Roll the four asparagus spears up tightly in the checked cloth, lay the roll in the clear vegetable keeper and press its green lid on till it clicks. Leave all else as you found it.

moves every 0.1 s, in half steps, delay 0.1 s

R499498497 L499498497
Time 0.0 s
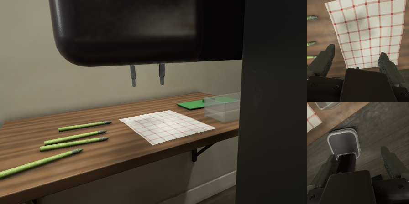C513 R584523404500600499599500514094e584398386 L495526439500600500599500514094e492418391

B503497505
B511490518
B520481534
B529472548
B536467559
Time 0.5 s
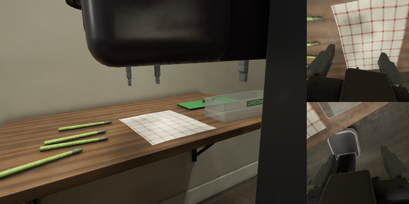C513 R581522417500600499597500524094e583398399 L489525442500600500597500523094e491418396

B540464565
B540464564
B537467559
B530473549
B521480536
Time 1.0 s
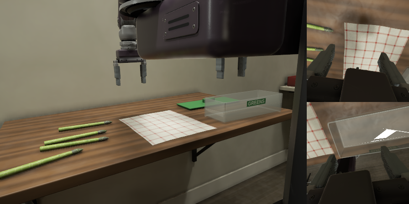C513 R571523449500600498589501545094e576397430 L475526454500600499590500544094e487417407

B511490519
hold
hold
hold
hold
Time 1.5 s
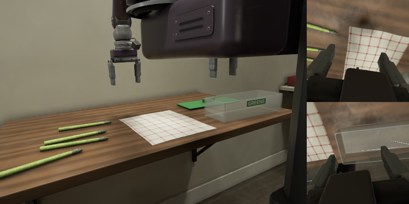C513 R568522451500600499588500548094e574397435 L473525453500600500588500547094e486417408

hold
hold
hold
hold
R496498498500492500460 L493502477500508500460
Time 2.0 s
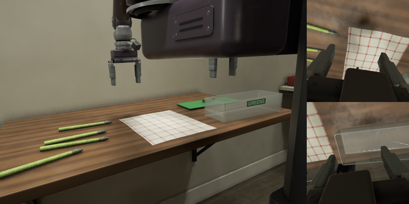C513 R568523452500600499588500548094e574398435 L473526454500600500588500547094e486418408

R492500503500484500460 L482510457500518500460
R488502508500476500460 L473518439500526500460
R484504510500468500476 L467522423500532500484
R482504510502466501500 L464522415500534500500
R483502508502466501500 L465520413500534500500
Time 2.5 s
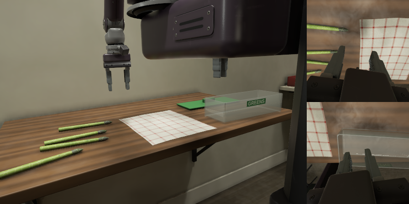C513 R565524455500600499574501568030e572399436 L465531437500600500597500524042e480414403

R485502509500466500500 L465520413500536500500
R484502510500466500500 L464522415499536502500
R484504510502466501500 L464524415499534502500
R484504510502466501500 L464522415499534502500
R484502510500466500500 L464522415497536501500
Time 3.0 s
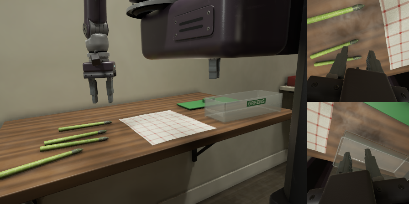C513 R560525458500600499547501588030e569401437 L455537414500600501599500490042e468414394

R484502510500466500500 L465524413497536501500
R484502510502466501500 L465524413500536500500
R484502510502466501500 L464522415500536500500
R484504510502466501500 L464522415499534502500
R486504511500466500500 L466522416499534502500
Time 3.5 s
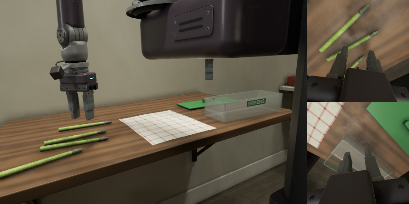C513 R556526461500600500516500599030e566403438 L445544391500600500590500457042e454418383

R486502511500466500500 L467524414500536500500
R484502510502466501500 L463522417500536500500
R484504510502466501500 L463518423500534500500
R487504509500464500500 L465516429499530502500
R486502511500466500500 L470512445499524502500
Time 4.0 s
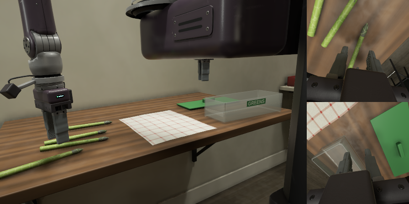C513 R551528465500600500482500598030e564406440 L437551368501600501572500430042e443424365

R486504511502466501500 L478506461499516502500
R486504511502468501500 L485502480499508502500
R489502510500472500500
R491502509500478500500
R496500505502484501500
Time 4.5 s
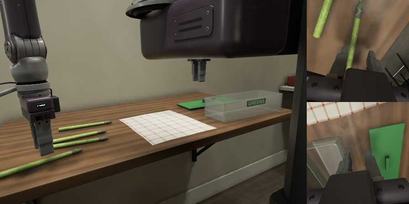C513 R547529468500600500456501590030e561408441 L434552363500600501566500425042e441426360

R499500502501490503500
hold
R503498499500500500500
hold
L503498499
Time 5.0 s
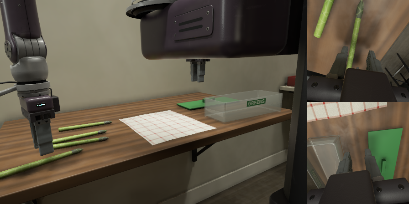C513 R546529468500600500452500588030e561408441 L433552363500600500566500425042e441425360

hold
hold
L503496499
R505498498 L505496498
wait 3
L500500500
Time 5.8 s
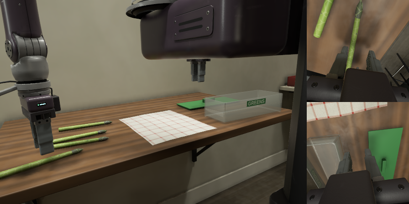C513 R547529468500600500452500588030e561408441 L434552363500600500566500425042e442425360

L498504504
L497506503500502500500
L497506503
L497506503
L497506503
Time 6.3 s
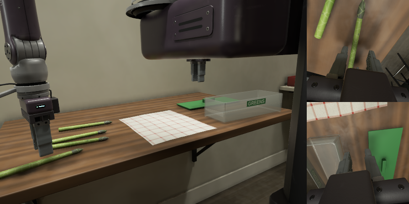C513 R547529468500600500452500588030e561408441 L433553364500600500565500424042e440427361

L497506503
L498508504
L499508502
L500508500
L501510498
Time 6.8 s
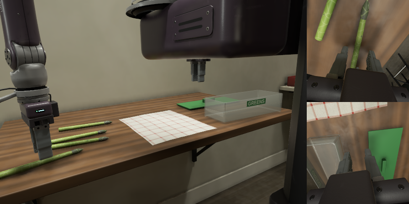C513 R547529468500600500452500588030e561408441 L431556365500600500565500424042e439430362

L503510499
L502508501
L502508501
L501508498
L501508498
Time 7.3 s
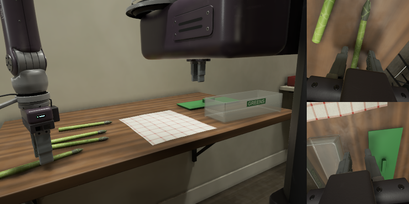C513 R547529468500600500452500588030e561408441 L431559365500600500565500424042e439433362

L503508499
L503510499
L503510499
L503508499
L500508500
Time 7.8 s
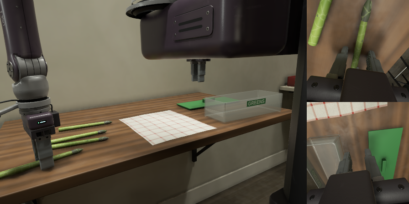C513 R547529468500600500452500588030e561408441 L432562365500600500565500424042e439436362

L503498499
hold
L500498500
hold
hold
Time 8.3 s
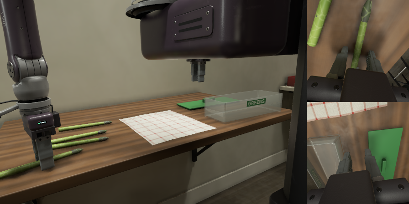C513 R547529468500600500452500588030e561408441 L431562365500600500565500424042e439436362

hold
L503498499500502500469
hold
hold
hold
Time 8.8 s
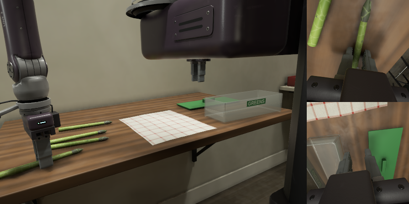C513 R547529468500600500452500588030e561408441 L431562365500600500565500424015e439436362

L503490499
L504470500500500500496
L512452508
L536448527500502500500
L557456548500504500500
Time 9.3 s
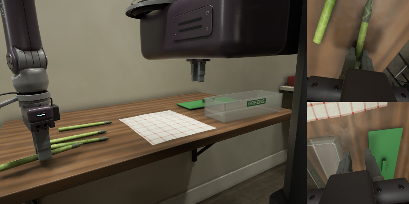C513 R547529468500600500452500588030e561408441 L433555367500600500565500424014e443427364

L572476559500506500500
L582494562501506498500
L583502563501506498500
L583502563501506498500
L583500563501506498500
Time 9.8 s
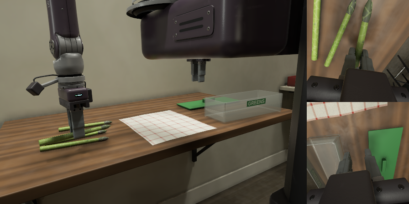C513 R547529468500600500452500588030e561408441 L452551384500600500561500420014e462424379

L582502562501506498500
L582502562502506501500
Re500504500 L582502562502506501500e559502569
L580502561500506500500e557502572
Re499500502 L578502560500506500500e564504562
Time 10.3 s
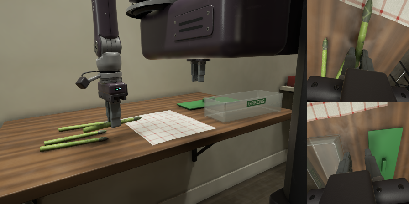C513 R547529468500600500452500588030e561408441 L474551402500600500556500417014e479424397

L576500564500506500500e570504543
L578500565500506500500e573506533
L578498565500506500500e571508533
Re499500502 L580498565501506498500e567508531
L580500565501506498500
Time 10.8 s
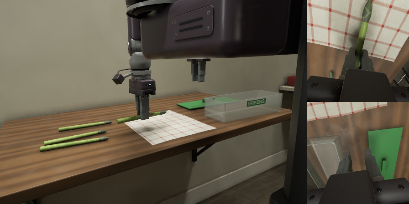C513 R547529468500600500452500588030e561408441 L494551420500600499552499414014e498425407

L571506561501506498500
L553520547
L534532527503504499500
L516534509
L504530502
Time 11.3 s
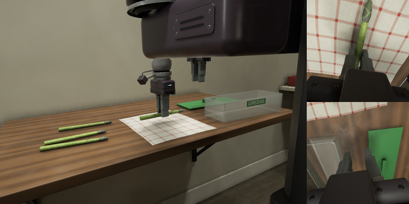C513 R547529468500600500452500588030e561408441 L509556433500600500548500412014e508433412

L499526497
L499520497
hold
hold
hold
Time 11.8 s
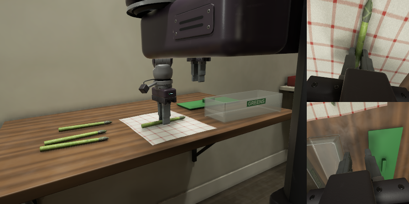C513 R547529468500600500452500588030e561408441 L509561433500600500548500412014e508437413

hold
hold
hold
L497500497
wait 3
L501498498500500500512
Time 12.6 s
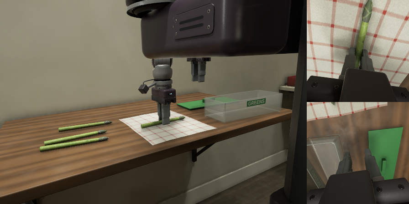C513 R547529468500600500452500588030e561408441 L508561433500600500548500412014e508437413

hold
hold
L499498497
L499490497
L497470497
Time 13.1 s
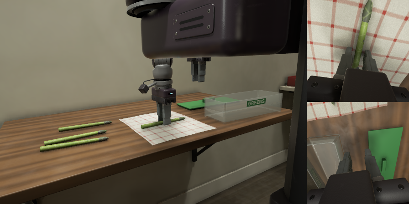C513 R547529468500600500452500588030e561408441 L509561433500600500548500412026e508437413

L489452491
L464446477
L441456460500502500500
L424478450500504500500
L417496446
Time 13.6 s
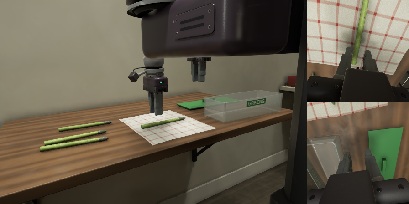C513 R547529468500600500452500588030e561408441 L497550426501600501546501411026e498425407

L414502443497504501500
L415502441
L414500443499504502500
L414500443
L414502443500504500500e424500459
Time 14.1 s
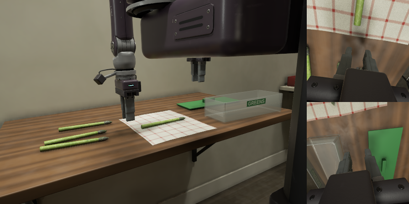C513 R547529468500600500452500588030e561408441 L474550411500600500544500410026e478424400

Re500502500 L414502443500504500500e429504448
L413500445500504500500e432504447
L417498446e434504448
L422500449500502500500e442506449
L431500453e453506454
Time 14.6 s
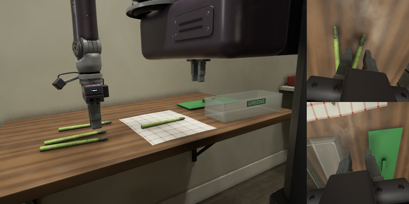C513 R547529468500600500452500588030e562408440 L451551396501600500541500409026e460425386

L446500464501502503500
L465500475
L486500487499502502500
hold
hold
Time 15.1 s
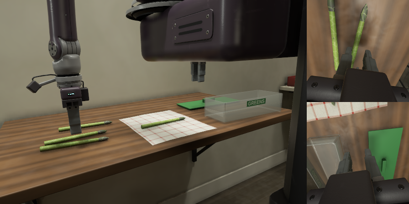C513 R547529468500600500452500588030e562408440 L443551391500600500539500408026e455426381

hold
L501498498
L500504500500502500516
L497518501500506500500
L496528500500508500500
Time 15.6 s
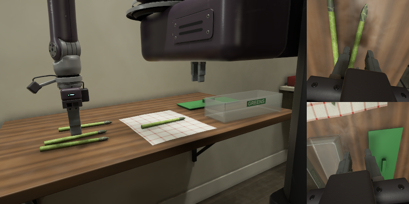C513 R547529468500600500452500588030e562408440 L442553391500600500537500407042e454428381

L497528501500506500500
L497522501
L500518500
L501516498500502500500
L503514499
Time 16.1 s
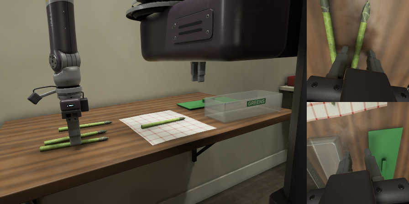C513 R547529468500600500452500588030e562408440 L441560391501600500534499406042e452434382

L503512499
hold
hold
L501498498
hold
L501498498502500501468
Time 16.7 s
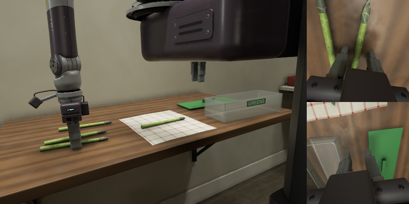C513 R547529468500600500452500588030e562408440 L441562391501600500534499406042e452436383

hold
hold
hold
L503488499
L505466503
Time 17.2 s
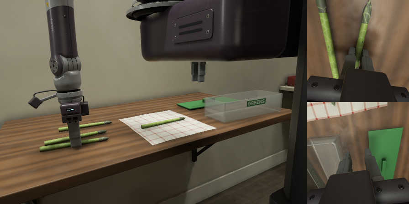C513 R547529468500600500452500588030e562408440 L441561391500600500534500406014e452435382

L519450511500498500500
L545452532500496500500
L569466551498496499500
L583482563498496499500
L588494567501494498500
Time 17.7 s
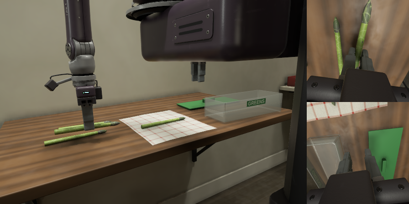C513 R547529468500600500452500588030e562408440 L455551401500600499537500407014e464425390

L589500565501494498500
L589500565501494498500
L589498565501494498500
L591498566501494498500
L590498568503494499500
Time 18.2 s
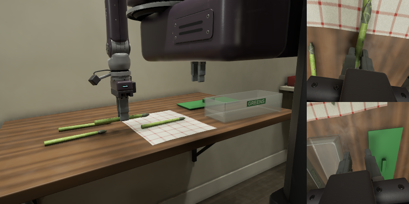C513 R547529468500600500452500588030e562408440 L479551419500600499542500409014e484426404

L589498565503494499500
L589498565501494498500
L585502563501494498500
L577510557501494498500
L561520544
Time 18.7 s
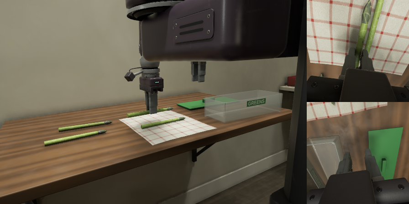C513 R547529468500600500452500588030e562408440 L501552437500600499548500412014e503430411

L532532521
L509536504
L500532500
L499522497
hold
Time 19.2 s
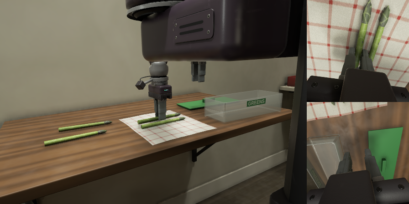C513 R547529468500600500452500588030e562408440 L505560440500600500548500412014e506439414

L501500498
hold
hold
L499500497500500500512
hold
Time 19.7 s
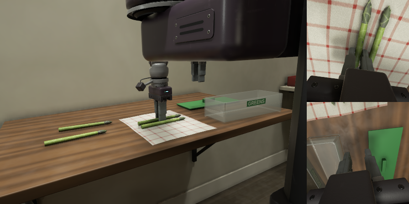C513 R547529468500600500452500588030e562408440 L506561440500600500548500412016e506439414

hold
hold
L499490497
L499470497
L488454492
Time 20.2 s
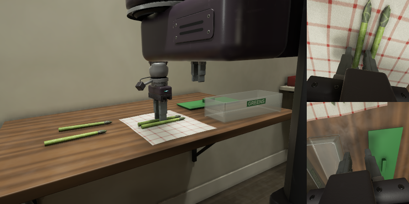C513 R547529468500600500452500588030e562408440 L505558440500600500548500412026e505436413

L464450479
L440460463500498500500
L424480454
L417494451
L413500449
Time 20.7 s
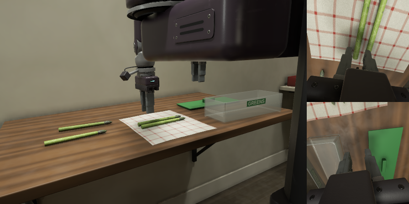C513 R547529468500600500452500588030e562408440 L489550431501600500548500413026e493427407

L413502449
L413502449
L416502448
L416500448499498502500
L413500449
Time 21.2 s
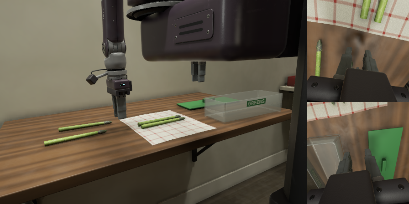C513 R547529468500600500452500588030e562408440 L466550418501600500549500413026e475426399

L413502449
L417502451
L422500453
L432500460
L449500468
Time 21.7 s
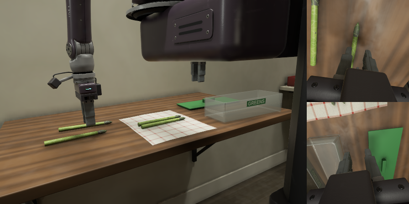C513 R547529468500600500452500588030e562408440 L444551405501600500549500413026e459428389

L466500478
L484500491
L497498497499498502500
hold
hold
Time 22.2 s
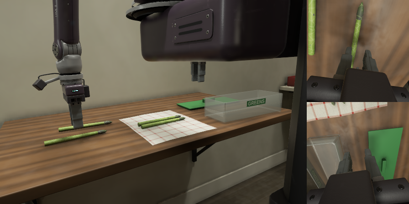C513 R547529468500600500452500588030e562408440 L439551403500600500550500413026e456428386

L499514502500500500516
L493528506
L493530506
L497526503
L500520500
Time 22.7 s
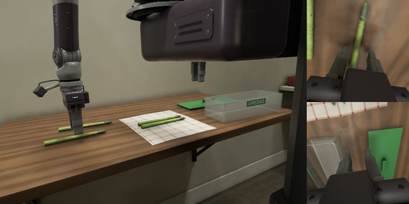C513 R547529468500600500452500588030e562408440 L438558404501600500550499413042e455434388

L500516500
L501514498
L501512498
L501508498
hold
